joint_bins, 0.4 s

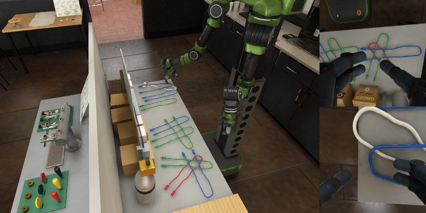R joints 46 14 51 -32 -90 -48, 305 -537 42, 0 0 -100, 99 16 0, 61, tips 0 -40 137, 12 38 139, -12 38 139. L joints 40 -10 135 -17 -99 -147, 307 426 353, 0 -17 -98, 20 97 -17, 21, tips 0 20 145, 12 -18 146, -12 -18 146. Torso joints 816. Base. Camera 844 1095 1229, -18 -73 -66, -96 26 -2

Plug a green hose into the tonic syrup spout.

128 122 147 127 117 121 122 128 128 128 128 128 128 128 128 128 128 128 128 128 128 128 43 128 128 128 128 128 128 128 128 128 128 128 128 128
